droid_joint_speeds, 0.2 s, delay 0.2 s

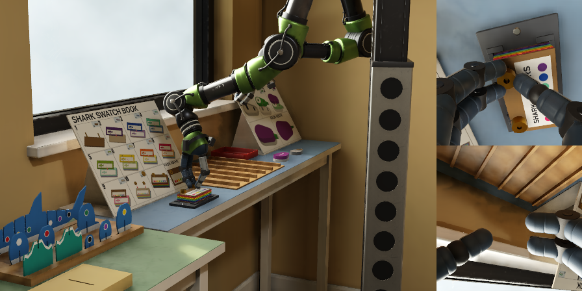R joints -37 -28 122 -51 -79 -62, 382 -132 1002, 50 15 -85, -39 92 -7, 27, tips 0 -22 129, 12 21 130, -12 22 130. L joints 0 11 58 -21 -102 -32, 436 259 808, 0 0 -100, -83 56 -1, 6, tips 0 12 145, 12 -11 147, -12 -10 147. Torso joints 811. Base. Camera -15 2164 1270, 19 -97 -18, -98 -20 0

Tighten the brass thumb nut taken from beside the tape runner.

[0.00, 0.00, 0.00, 0.00, 0.00, 0.00, 0.78, 0.000, 0.000, 0.000, 0.000, 0.000, 0.000, 0.000, 0.000, 0.000, -0.11, -0.37, 0.43, -0.52, 1.03, -1.47, 1.00, 0.000, 0.000, 0.000, 0.000, 0.000, 0.000, 0.000, 0.000, 0.000, 0.000, 0.000, 0.000, 0.00]
